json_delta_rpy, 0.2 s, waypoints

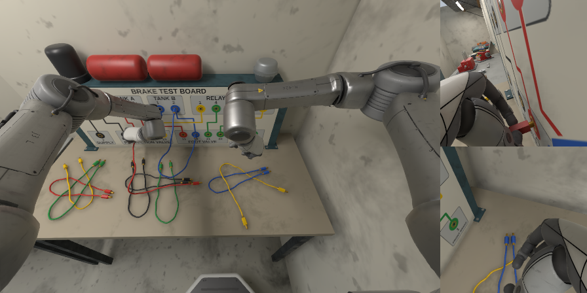R 553 -79 242, 44 35 -83, 0 -92 -39, 12, tips 17 31 122, 18 72 124, 7 47 80, -11 44 71. L 754 420 94, 39 27 -88, 2 -96 -29, 0, tips 18 -40 123, 19 -63 124, 7 -49 67, -11 -46 60. Base. Head -1 47. Camera 137 0 703, 68 -1 -74, -1 -100 0

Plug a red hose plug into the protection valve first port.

{"right": {"position": {"x": -0.1, "y": -0.4, "z": 0.1}, "thumb": {"thumb_x": -0.3, "thumb_y": -0.6, "thumb_z": 0.0}, "index": {"index_x": 0.0, "index_y": -0.2, "index_z": -0.2}, "middle": {"middle_x": -0.3, "middle_y": 0.2, "middle_z": -0.2}, "ring": {"ring_x": 0.0, "ring_y": -0.5, "ring_z": -0.4}}, "left": {"position": {"x": 10.4, "y": -0.4, "z": 1.8}, "rotation": {"roll": 0.1, "pitch": -1.1, "yaw": -0.2}, "thumb": {"thumb_x": 3.0, "thumb_y": -34.7, "thumb_z": -22.0}, "index": {"index_x": 7.0, "index_y": 32.0, "index_z": -25.0}, "middle": {"middle_x": 0.0, "middle_y": 0.0, "middle_z": 0.1}, "ring": {"ring_x": 0.0, "ring_y": 0.1, "ring_z": 0.0}}, "base": {"forward": 0.1, "left": 0.0, "turn_left": 0.0}}
